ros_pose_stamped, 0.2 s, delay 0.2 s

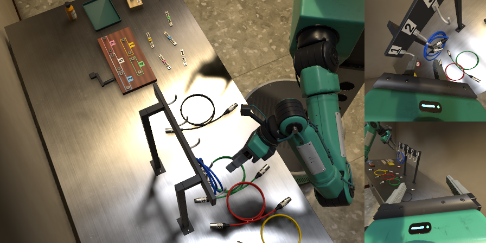R 465 -34 477, 25 96 -12, 89 -18 43, 110. L 282 653 405, 57 40 -72, -21 -77 -60, 43. Camera 297 1076 1505, 12 -43 -90, -98 -18 -4
right_pose: {position: {x: 0.4652, y: -0.0342, z: 0.4767}, orientation: {x: -0.476, y: -0.578, z: -0.601, w: 0.279}}
right_gripper: {position: 0.1100}
left_pose: {position: {x: 0.2818, y: 0.6530, z: 0.4049}, orientation: {x: -0.906, y: 0.195, z: -0.254, w: 0.276}}
left_gripper: {position: 0.0430}

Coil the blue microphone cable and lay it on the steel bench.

right_pose: {position: {x: 0.4652, y: -0.0341, z: 0.4767}, orientation: {x: -0.475, y: -0.578, z: -0.602, w: 0.279}}
left_pose: {position: {x: 0.3032, y: 0.6697, z: 0.3754}, orientation: {x: -0.906, y: 0.195, z: -0.254, w: 0.276}}
